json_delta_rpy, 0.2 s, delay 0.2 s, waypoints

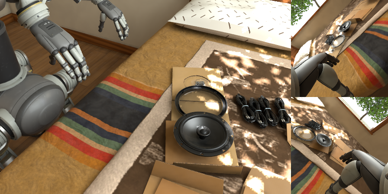R 575 -121 277, -2 0 -100, 100 0 -2, 81, tips 13 -10 103, 18 89 104, 3 90 105, -11 90 102, -24 88 86. L 431 238 163, -7 0 -100, -100 0 7, 81, tips 13 10 103, 18 -89 104, 3 -89 105, -11 -90 102, -24 -88 86. Camera 987 -483 629, -38 66 -65, 87 49 -1

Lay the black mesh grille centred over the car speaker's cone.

{"right": {"position": {"x": -1.7, "y": -0.5, "z": 4.8}, "rotation": {"roll": -0.2, "pitch": -1.1, "yaw": 0.0}}, "left": {"position": {"x": -2.0, "y": -0.2, "z": -4.9}, "rotation": {"roll": 0.0, "pitch": -0.1, "yaw": 0.0}}}
